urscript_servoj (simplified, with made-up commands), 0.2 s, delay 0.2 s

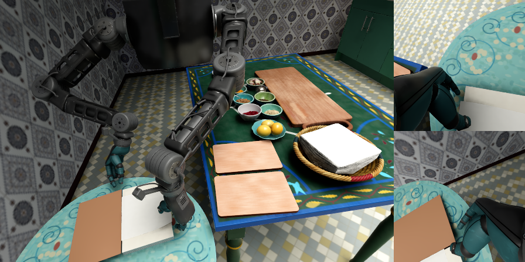R joints 39 57 -78 123 -164 86 29, 461 -255 41, 80 17 -58, -28 -75 -61, 19, tips 15 23 124, 15 70 125, 6 43 75, -10 41 66. L joints 74 -7 -93 33 77 -74 97, 632 -53 52, -29 -45 -85, -52 -67 53, 33, tips 15 -14 125, 15 -80 126, 6 -43 74, -10 -40 66. Torso joints 315. Camera 972 62 636, -79 -1 -62, 6 99 -9
right: servoj([0.6771, 1.0004, -1.3540, 2.1489, -2.8552, 1.5090, 0.5006])
right: rq_move(205)
right: set_thumb([0.015, 0.023, 0.124])
right: set_index([0.015, 0.070, 0.125])
right: set_middle([0.006, 0.043, 0.075])
right: set_ring([-0.010, 0.041, 0.066])
left: servoj([1.2948, -0.1282, -1.6296, 0.5702, 1.3481, -1.2946, 1.6864])
left: rq_move(169)
left: set_thumb([0.015, -0.014, 0.125])
left: set_index([0.015, -0.080, 0.126])
left: set_middle([0.006, -0.043, 0.074])
left: set_ring([-0.010, -0.040, 0.066])
set_torso([0.315])

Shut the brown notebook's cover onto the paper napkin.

right: servoj([0.7046, 0.9826, -1.3954, 2.1143, -2.8563, 1.4914, 0.5210])
right: set_middle([0.006, 0.044, 0.075])
right: set_ring([-0.010, 0.040, 0.065])
left: servoj([1.3713, 0.0361, -1.5943, 0.7831, 1.3599, -1.3768, 1.7162])
left: rq_move(168)
left: set_middle([0.006, -0.043, 0.075])
